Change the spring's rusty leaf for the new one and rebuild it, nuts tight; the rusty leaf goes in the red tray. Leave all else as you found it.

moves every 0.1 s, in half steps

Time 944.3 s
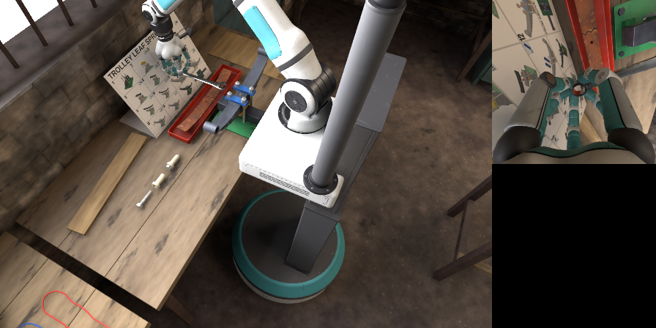C557 R430723504512599496487498401020t500486645i522492646m514521646r491512645l489496645e486599456

R527508512499482498500t502509495
R516504503t502509495l507504496
R506500500t502509495r516491490
Rt502509495
Rt502509495
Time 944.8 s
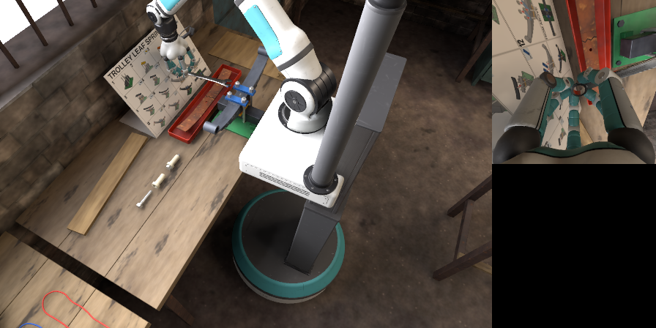C557 R433724505513599497491498400020t500486645i522492646m514521646r491512645l489496645e487598457

Rt502509495l507505496
Rt502509495
Rt502509495
Rt502509495
Rt502509495
Rt502509495
R501498497t502509495
Rt502509495
Rt502509495
Rt502509495
R504498501500498500500t502509495
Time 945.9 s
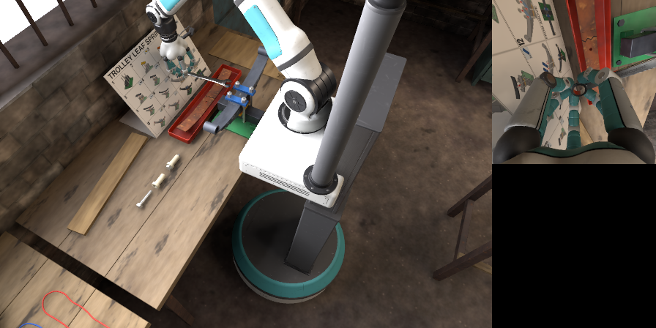C557 R433724504513599497491498400020t500486645i522492646m514521646r491512645l489497645e487598456

R508502499500496500500t502509495
R510504499500494500500t502509495
R512504498500494500500t502509495
R512500498t502508495
